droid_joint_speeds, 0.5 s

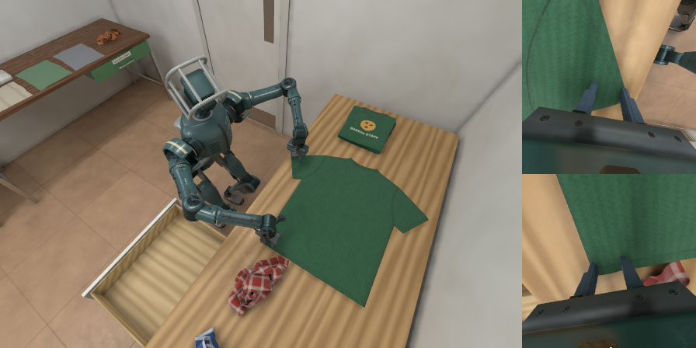R joints 100 35 -110 65 103 -80 -63, 583 -275 814, 0 0 -100, 100 0 0, 40. L joints 107 48 -114 104 99 -77 -38, 458 225 818, 0 -1 -100, -100 0 0, 41. Torso joints 257. Base. Camera 791 -587 1902, -34 46 -82, 84 55 -4

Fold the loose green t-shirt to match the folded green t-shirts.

[-0.01, -0.01, 0.00, -0.02, 0.00, -0.01, -0.01, 0.63, -0.03, 0.00, -0.01, 0.00, -0.02, 0.03, 0.00, 0.63, -0.001, 0.000, 0.000, 0.000]
